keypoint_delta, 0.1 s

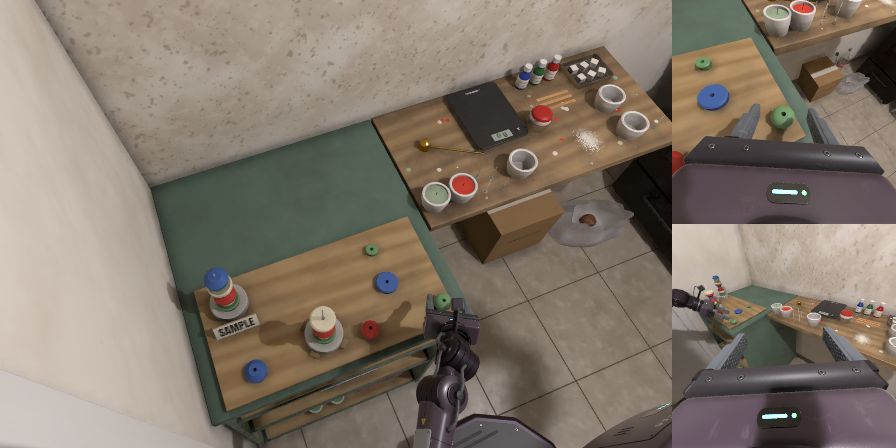R 816 906 455, -86 22 47, 47 -2 88, 110. L 258 1106 383, 11 62 78, 99 0 -14, 68. Base. Camera 2033, 0 88 47, 100 0 0

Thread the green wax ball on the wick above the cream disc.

R500500500500500500500500500 L501511506 B500500500
